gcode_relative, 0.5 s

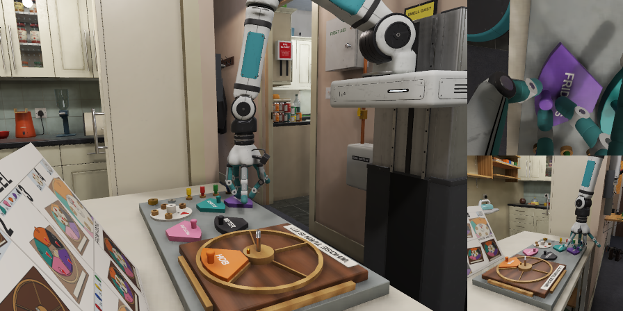R 431 -159 53, 0 1 -100, 70 -71 -1, 23, tips 0 -19 147, 113 -37 129, 11 16 147, -12 16 146, -113 -37 129. Base. Camera 827 670 319, -39 -90 -16, -92 40 -3

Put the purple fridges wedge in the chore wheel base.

G91 G1 X0.1 Y0.1 Z-0.8 A0.0 B0.0 C0.0 S5.7
M100 (thumb) 0.0 7.4 0.1
M100 (middle) -4.0 -5.8 0.3
M100 (ring) 3.6 -5.0 0.3
